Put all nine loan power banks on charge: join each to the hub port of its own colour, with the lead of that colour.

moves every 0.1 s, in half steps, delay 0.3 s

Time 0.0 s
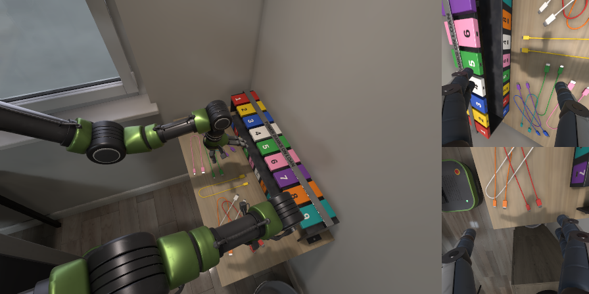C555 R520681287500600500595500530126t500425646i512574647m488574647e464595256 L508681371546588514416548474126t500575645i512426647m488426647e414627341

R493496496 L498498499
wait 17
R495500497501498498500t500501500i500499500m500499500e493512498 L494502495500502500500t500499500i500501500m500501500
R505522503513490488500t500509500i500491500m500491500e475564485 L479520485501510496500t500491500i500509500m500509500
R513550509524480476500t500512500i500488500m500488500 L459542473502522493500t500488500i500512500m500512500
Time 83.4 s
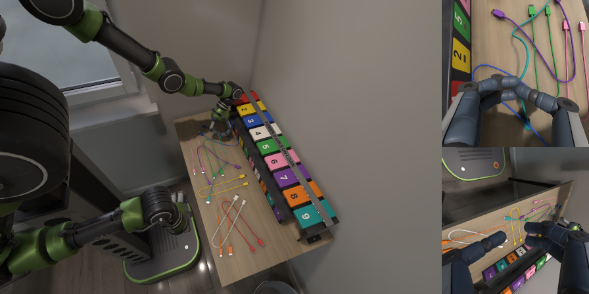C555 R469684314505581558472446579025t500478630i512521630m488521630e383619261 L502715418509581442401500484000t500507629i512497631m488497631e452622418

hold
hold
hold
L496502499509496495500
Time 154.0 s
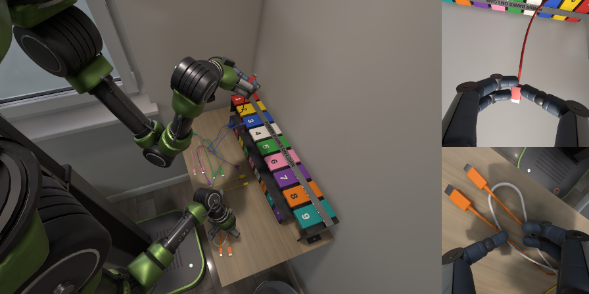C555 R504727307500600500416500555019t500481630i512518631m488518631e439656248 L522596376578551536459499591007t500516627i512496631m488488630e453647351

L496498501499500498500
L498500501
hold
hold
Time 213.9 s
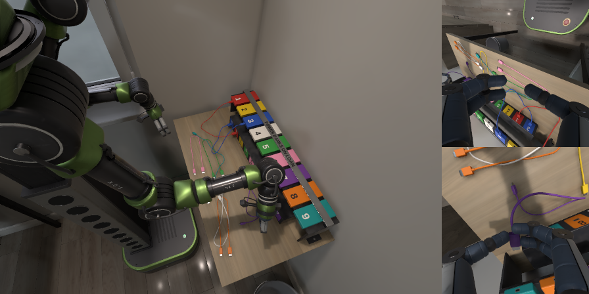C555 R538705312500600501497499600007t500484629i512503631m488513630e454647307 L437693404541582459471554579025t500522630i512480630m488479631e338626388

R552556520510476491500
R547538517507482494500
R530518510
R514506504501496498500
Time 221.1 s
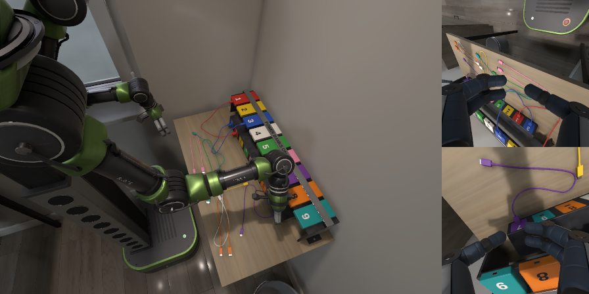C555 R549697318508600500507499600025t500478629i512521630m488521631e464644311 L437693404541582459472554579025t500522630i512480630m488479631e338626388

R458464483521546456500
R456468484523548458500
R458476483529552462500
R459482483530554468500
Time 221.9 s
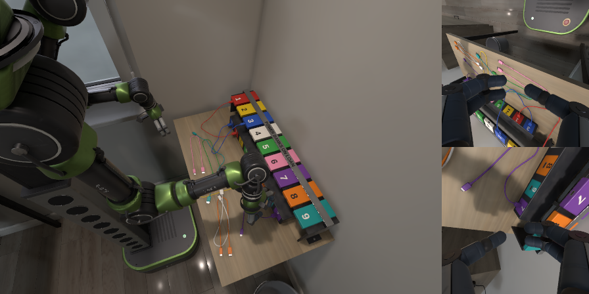C555 R537685313549587507558462572025t500478629i512521630m488521631e438649303 L437693404541582459472554579025t500522630i512480630m488479631e338626388

R469498486538558493500
R471500488539558497500
R471500488537558499500
R471500488536558502500
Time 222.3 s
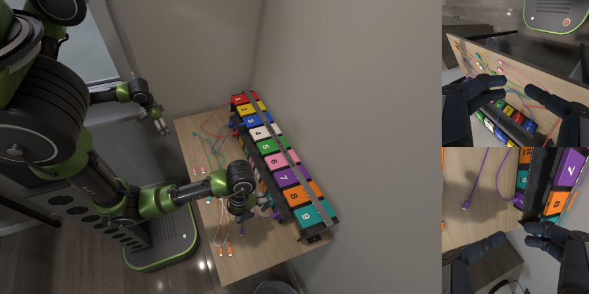C555 R532684311559581506573443538025t500478629i512521630m488521631e429649301 L437693404541582459472554579025t500522630i512480630m488479631e338626388

R471498488537558506500
R474498489536556508500
R481498493524538505500
R491500497511520503500
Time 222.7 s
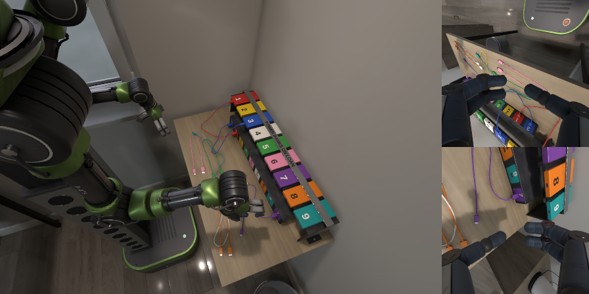C555 R527684309560580503580440496025t500478629i512521630m488521631e424649302 L437693404541582459472554579025t500522630i512480630m488479631e338626388

hold
hold
R500500500
hold
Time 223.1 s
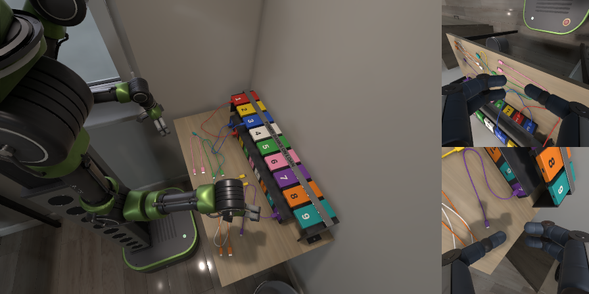C555 R524684308558581501579444476025t500478629i512521630m488521631e422648302 L437693404541582459472554579025t500522630i512480630m488479631e338626388

hold
R498494501 L498494501
R498482501e500482500 L498482501e500482500
R500464500e500464500 L500464500e500464500
R500448500e500450500 L500450500e501450502
R500446500e500448500 L500446500e500448500
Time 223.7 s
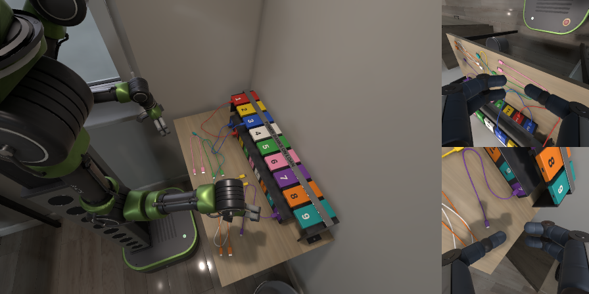C555 R524683308558581501579444476025t500478629i512521630m488521631e422648302 L437692404541582459472554579025t500522630i512480630m488479631e338626388

R498454501e500450500 L500454500e500452500
R500470500e498466501 L500470500e500466500
hold
hold
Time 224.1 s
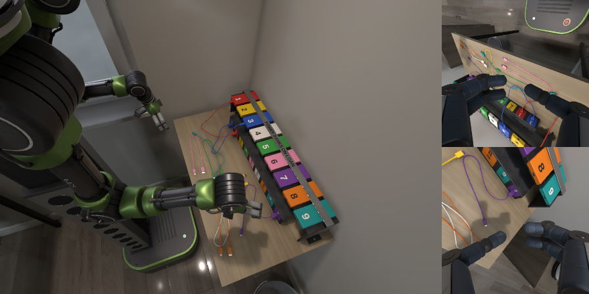C555 R525674308559581502579444476025t500478629i512521630m488521631e422639302 L437683404541582459472554579025t500522630i512480630m488479631e338617388

hold
R500532500500498508500
R500566500501496516500
R501600502500494527500
R502614501497494532500
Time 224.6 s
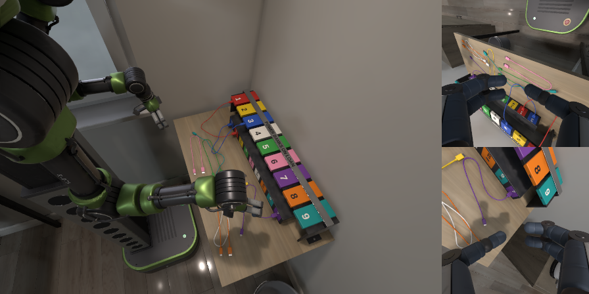C555 R525673308558581502579444476025t500478629i512521630m488521631e422637302 L437682404541582459472554579025t500522630i512480630m488479631e338615388

R502620501496492537500
R502620501495492539500
R501612502495492539500
R501600504494494537500
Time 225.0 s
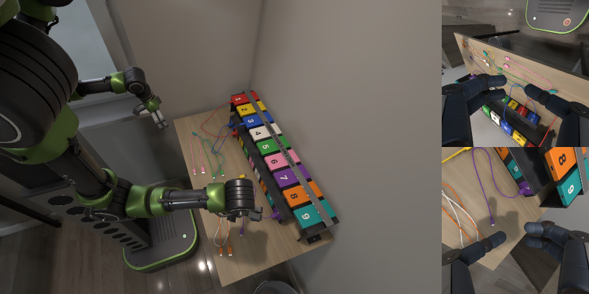C555 R525690308544590503588457479025t500478629i512521630m488521631e431638302 L437682404541582459472554579025t500522630i512480630m488479631e338615388

R501582502495494533500
R501564502496494528500
R500538500
R500516500500498508500
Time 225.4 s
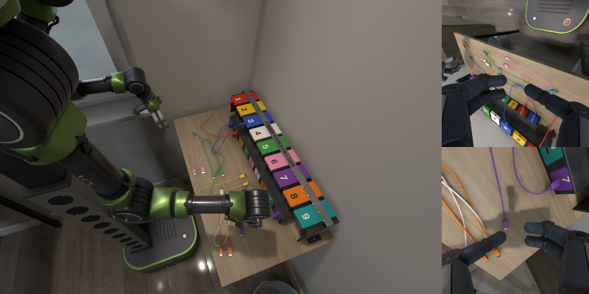C555 R525710308522597501596478484025t500478629i512521630m488521631e446637302 L437682404541582459472554579025t500522630i512480630m488479631e338615388

R498504501501500502500
hold
hold
R494512495506504505500
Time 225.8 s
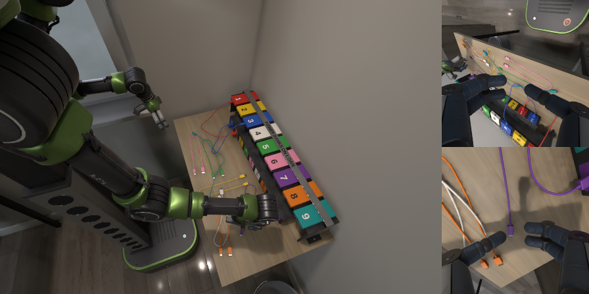C555 R525717308512599501598488487025t500478629i512521630m488521631e452636303 L437682404541582459471554579025t500522630i512480630m488479631e338615388

R493524490512508511500
R492534486515510516500
R494536487515510516500
R495538491510508512500
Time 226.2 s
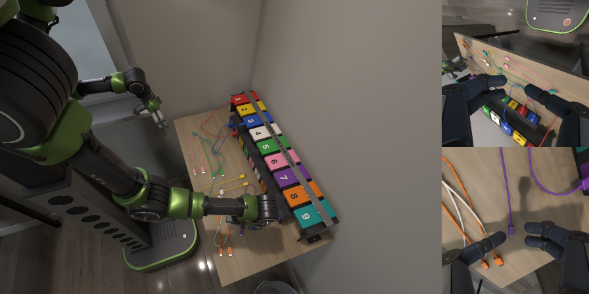C555 R524718308511599502598490485025t500478629i512521630m488521631e454636302 L437682404541582459472554579025t500522630i512480630m488479631e338615388

R496534495
R498528499
R498520501
R498510501
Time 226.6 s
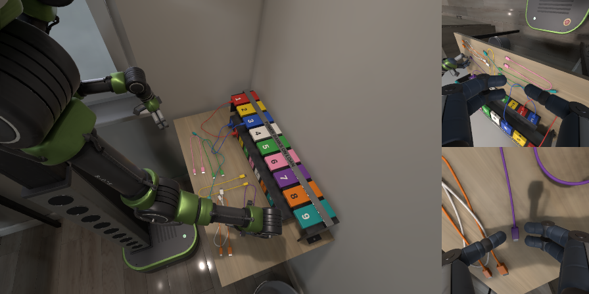C555 R523725306502600510598500479025t500478629i512521630m488521631e461634301 L437682404541582459472554579025t500522630i512480630m488479631e338615388

hold
hold
Rt500504500i500496500m500496500
Ri500495500m500495500
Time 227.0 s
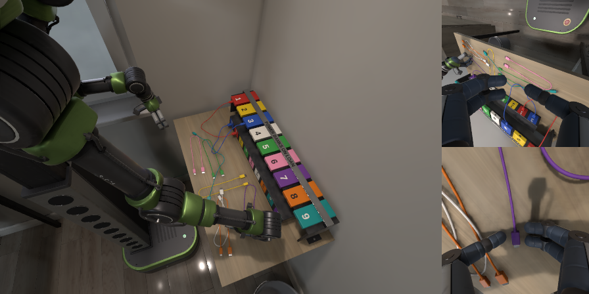C555 R523728306502600510598500479025t500478629i512521630m488520631e463633301 L437682404541582459472554579025t500522630i512480630m488479631e338615388

hold
R500502500t500504501i500495500m500495500
Rt500504501i500495500m500495500
R500502500t500504501i500495500
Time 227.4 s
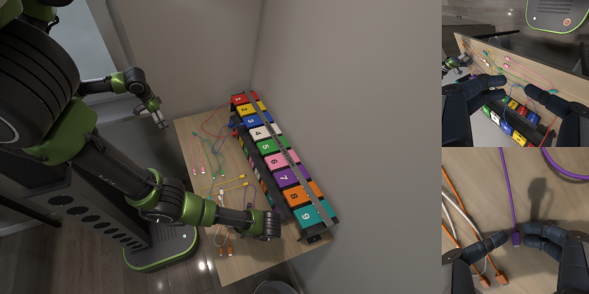C555 R523728306502600510598500479018t500482629i512517630m488517630e462633301 L437682404541582459472554579025t500522630i512480630m488479631e338615388

Rt500504500i500495500m500495500
Rt500504500i500495500m500495500
Rt500499500i500495500m500501500
Rt500498501i500495500m500501500
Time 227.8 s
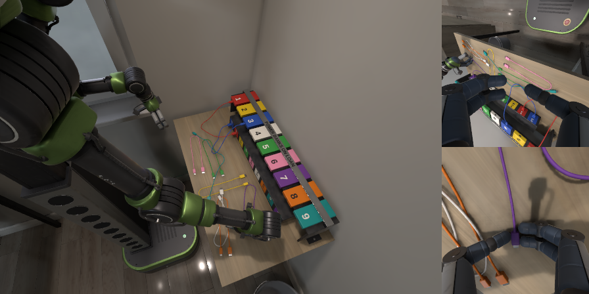C555 R523728306502600510598500479009t500486629i512512630m488512630e463633301 L437682404541582459472554579025t500522630i512480630m488479631e338615388

Ri500495500
Ri500495500
Ri500495500
Ri500494499
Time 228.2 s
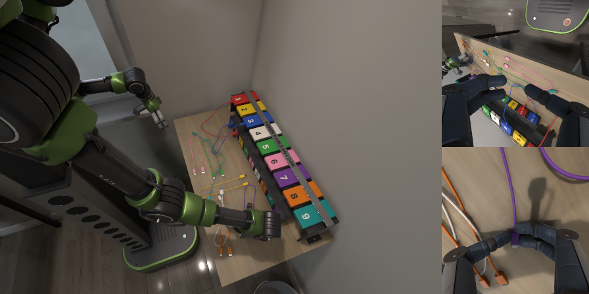C555 R523728306502600510598500479007t500486629i512507631m488512630e463633301 L437682404541582459472554579025t500522630i512480630m488479631e338615388

Rt500501500i500498499m500499500
Rt500503499i500497498m500497499
Rt500504498i500497497
hold
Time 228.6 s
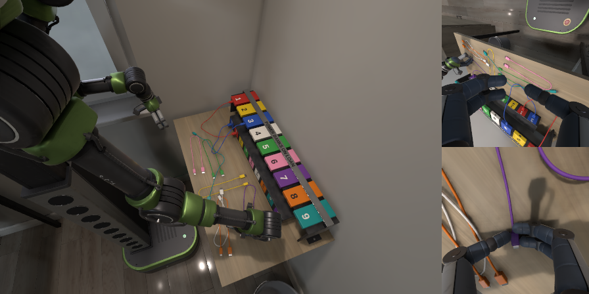C555 R523728306502600510598500479006t500485629i512504632m488513631e463633301 L437682404541582459472554579025t500522630i512480630m488479631e338615388

Rm500497499
hold
hold
R498494501
R498488501
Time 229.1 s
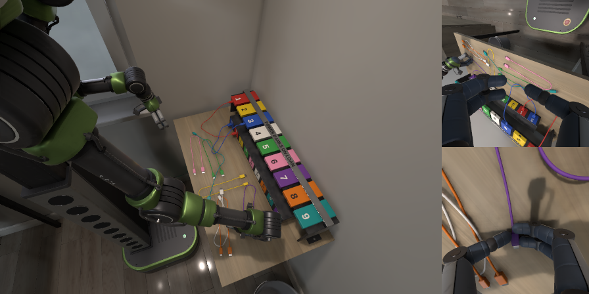C555 R523728306502600510598500479005t500486628i512505631m488512630e463633301 L437682404541582459472554579025t500522630i512480630m488479631e338615388

R498482501
R498478501
R498476501
R498472501499500498500
R500460500498496486500
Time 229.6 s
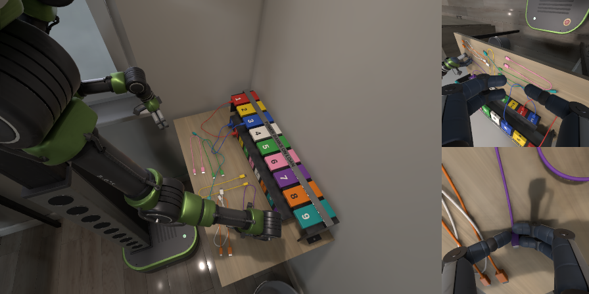C555 R523726306502600510598500479005t500486628i512505631m488512631e461634301 L437682404541582459472554579025t500522630i512480630m488479631e338615388

R501448502495490474500
R499434504490474465500
R498428509485458463500
R497426511481446464500
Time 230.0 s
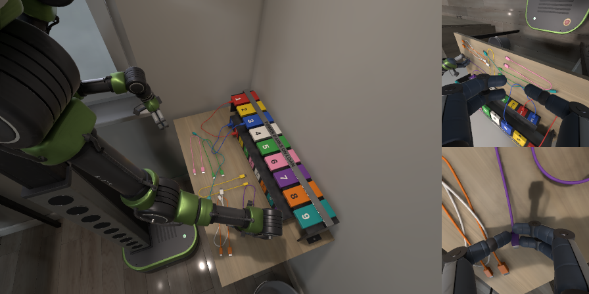C555 R523721306506599509598496480005t500486628i512505631m488512631e454635301 L437682404541582459471554579025t500522630i512480630m488479631e338615388

R498430513478440469500
R497434518480438475500
R497436520481436478500
R498436521481434485500
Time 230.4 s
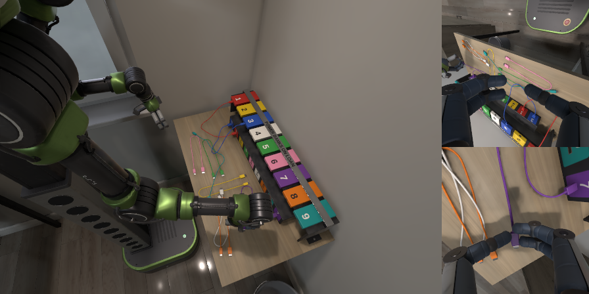C555 R524708308526596504596473507005t500486628i512505631m488512631e439637302 L437682404541582459472554579025t500522630i512480630m488479631e338615388

R499436523482432489500
R498440528481432493500
R499444532480432495500
R503448537481434499500
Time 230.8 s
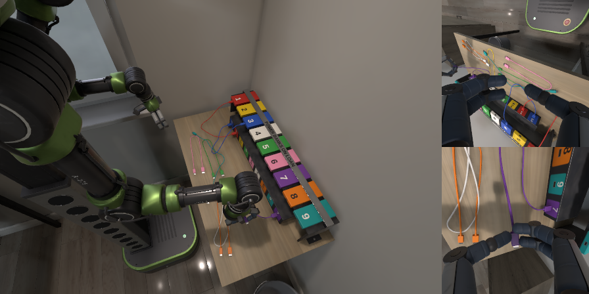C555 R524697311536593506582466547005t500486628i512505631m488512631e432638302 L437682404541582459472554579025t500522630i512480630m488479631e338615388

R506454542480434504500
R511464551479434508500
R514476556479434514500
R520490561479436521500
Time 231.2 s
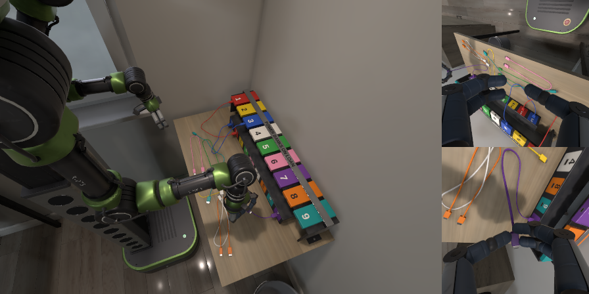C555 R524687317535593510554471579005t500486628i512505631m488512631e432638302 L437682404541582459472554579025t500522630i512480630m488479631e338615388

R526502561478438525500
R533514561478444532500
R540524557478446538500
R548534550483444534500
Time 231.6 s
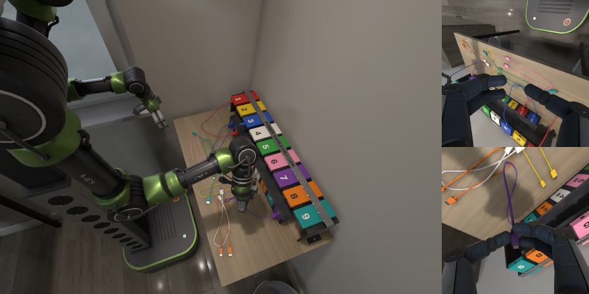C555 R526683327522597509520486597005t500486628i512505631m488512631e441637305 L437682404541582459472554579025t500522630i512480630m488479631e338615388

R554542542490442528500
R561544536496454522500
R563540531497468520500
R559530524498484515500
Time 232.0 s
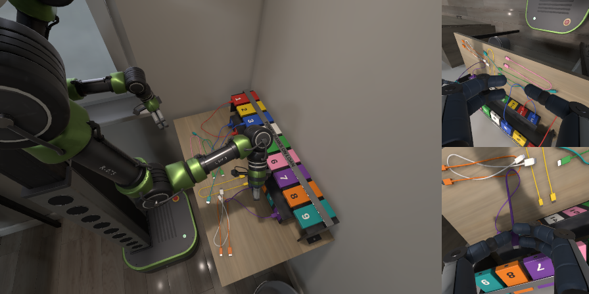C555 R533688337499600500487500599005t500486628i512505631m488512631e457634314 L437682404541582459471554579025t500522630i512480630m488479631e338615388

R547522517499492511500
R528512510
R512504505
hold
